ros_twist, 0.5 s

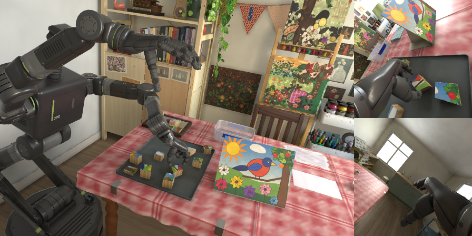R 749 -244 551, 63 8 -77, 76 15 64, 96, tips 15 -12 123, 21 106 124, 4 106 125, -13 107 122, -28 104 102. L 672 96 63, 0 0 -100, -73 -68 0, 34, tips 15 -13 124, 15 -81 125, 7 -44 74, -10 -40 66, -21 -39 60. Base. Camera 960 -785 702, -31 86 -41, 91 39 12

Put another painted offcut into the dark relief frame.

right_twist: {linear: {x: 0.000, y: -0.001, z: 0.000}, angular: {x: 0.00, y: 0.00, z: 0.00}}
right_gripper: {position: 0.096}
right_thumb: {thumb_x: 0.000, thumb_y: 0.000, thumb_z: 0.000}
right_index: {index_x: 0.000, index_y: 0.000, index_z: 0.000}
right_middle: {middle_x: 0.000, middle_y: 0.000, middle_z: 0.000}
right_ring: {ring_x: 0.000, ring_y: 0.000, ring_z: 0.000}
right_little: {little_x: 0.000, little_y: 0.000, little_z: 0.000}
left_twist: {linear: {x: 0.003, y: 0.002, z: -0.034}, angular: {x: 0.00, y: 0.00, z: 0.02}}
left_gripper: {position: 0.034}
left_thumb: {thumb_x: 0.000, thumb_y: 0.000, thumb_z: 0.000}
left_index: {index_x: 0.000, index_y: 0.000, index_z: 0.000}
left_middle: {middle_x: 0.000, middle_y: 0.000, middle_z: 0.000}
left_ring: {ring_x: 0.000, ring_y: 0.000, ring_z: 0.000}
left_little: {little_x: 0.000, little_y: 0.000, little_z: 0.000}
cmd_vel: {linear: {x: 0.000, y: 0.000}, angular: {z: 0.000}}
